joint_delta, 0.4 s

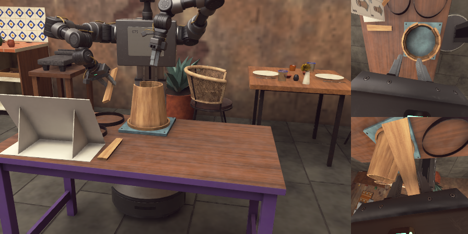R joints 101 31 -108 91 -65 51 -11, 467 -146 989, -51 47 -72, -32 -88 -34, 39. L joints 127 21 -103 127 -61 16 -89, 427 77 1094, 16 -19 -97, -93 31 -22, 36. Torso joints 721. Base. Camera 2089 244 1380, -94 -3 -33, -4 100 2

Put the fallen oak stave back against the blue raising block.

R420409475282445676625490 L489429507463536430400500 B500500500
